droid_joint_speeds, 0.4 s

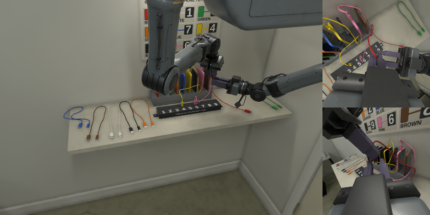R joints -12 24 -27 76 -15 38 5, 397 -111 961, 71 70 0, 70 -71 0, 22. L joints 6 4 -47 94 -15 -64 18, 405 -99 994, 35 -36 -86, -71 -70 1, 6. Torso joints 748. Base. Camera -553 434 1514, 80 -23 -56, -27 -96 1

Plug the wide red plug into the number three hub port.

[-0.22, 0.26, 0.10, 0.33, -0.02, -0.45, 0.09, 0.77, 0.00, 0.00, 0.01, 0.00, 0.00, 0.00, 0.00, 1.00, 0.000, 0.000, 0.000, 0.000]
